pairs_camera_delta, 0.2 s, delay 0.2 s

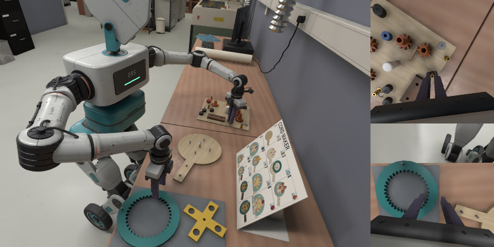R -101 251 793, -8 80 59, 30 -54 78, 56. L 271 -15 1244, -7 81 59, 42 56 -72, 11. Base. Camera 730, 8 -81 -59

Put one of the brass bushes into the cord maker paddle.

L: position x=-8 y=-26 z=-33 grip=-11 | base forward=+0 left=+0 turn_left=+0.0
